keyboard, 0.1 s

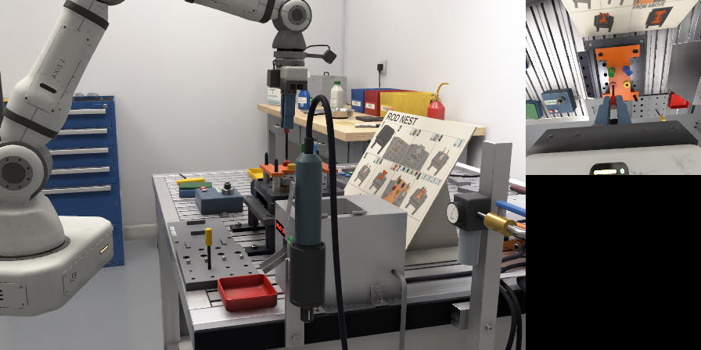R 52 135 1171, -4 100 -1, 25 0 -97, 11. Camera 1190, 0 21 98, 100 1 0

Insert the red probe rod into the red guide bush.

> f2 x11
